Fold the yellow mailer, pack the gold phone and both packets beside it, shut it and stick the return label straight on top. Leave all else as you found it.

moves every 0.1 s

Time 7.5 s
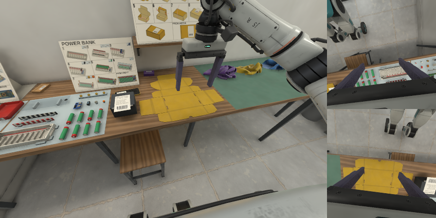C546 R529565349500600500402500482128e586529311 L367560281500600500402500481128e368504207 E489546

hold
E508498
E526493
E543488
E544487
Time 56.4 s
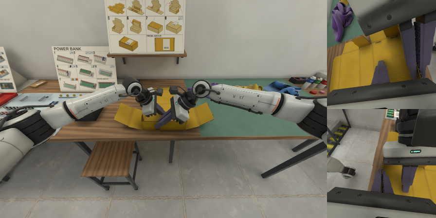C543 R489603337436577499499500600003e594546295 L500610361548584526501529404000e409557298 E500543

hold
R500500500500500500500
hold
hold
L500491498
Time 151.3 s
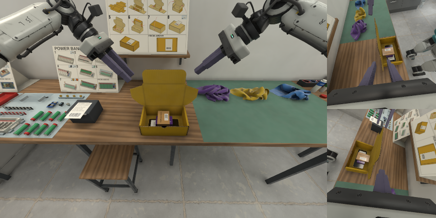C543 R533550367442577526502469595000e605522287 L463554362559581499498500400040e399522295 E500543

R471500501 L516522500
R466500501 L519527500
R467500501 L519527500
R467500501 L519526500
R466500501 L519525500e504508503
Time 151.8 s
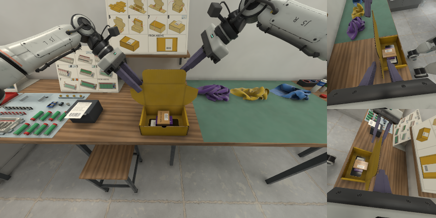C543 R515550368442577526502469595000e597519292 L473567361559581499498500400040e400528297 E500543

R466500501 L518525501
R470500500 L517523500
R482500500 L510514500
hold
hold
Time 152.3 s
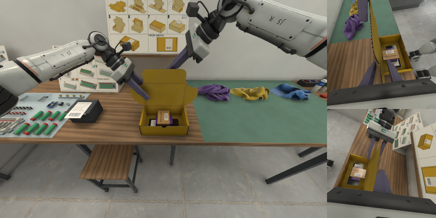C543 R503549368442577526502469595000e590518296 L480576361559581499498500400040e403531298 E500543

L500500500500500500460
L500500500
hold
hold
hold
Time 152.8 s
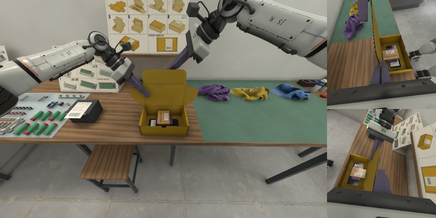C543 R503549368442577526502469595000e590518296 L480576361559581499498500400003e403531298 E500543

hold
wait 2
R500499492
R500498484
R500498479
R500500477
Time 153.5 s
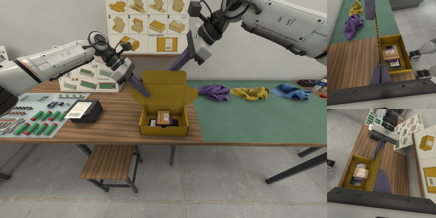C543 R503549362442577527502469595000e594517293 L480576361559581499497500400002e402531298 E500543

R499504476
R499508476
R499514478
R500520481e511504494
R500525486
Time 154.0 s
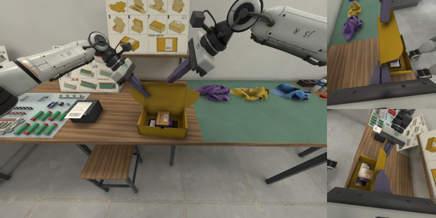C543 R503554352441576528503467594000e601519289 L480577361559581498495501400003e402532298 E500543

R501526491
R501526496
R501525500
R500524505
R500523506
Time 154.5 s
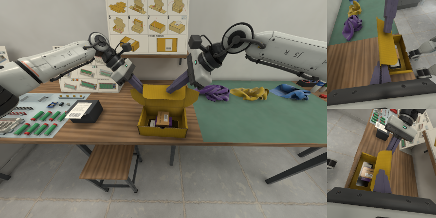C543 R503564352441575528503467594000e603524289 L480577361559581498496501400003e403532298 E500543

R500519504
R502514500
R510498492
R520481485
R528470487495500499500
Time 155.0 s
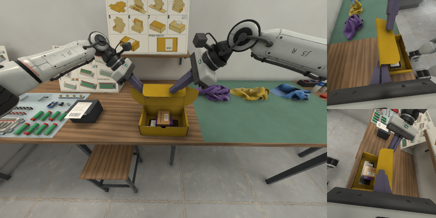C543 R507561349441576527502468595000e606523286 L480577361559581498498500400002e403531298 E500543

R532472492492500499535
R535480499491499500500
R537486503492499500500e506495493
R538491507492500500500
R538495512492500500500
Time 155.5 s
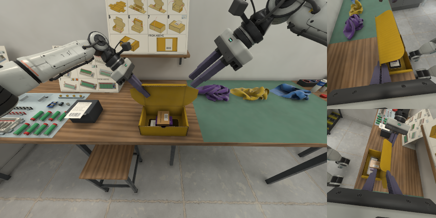C543 R527550348441579515502483598035e610520282 L480577361559581499498500400002e403532298 E500543

R534505517491500500500
R528514521491500499500
R519524524492500499500
R510528523493500500500
R504519514
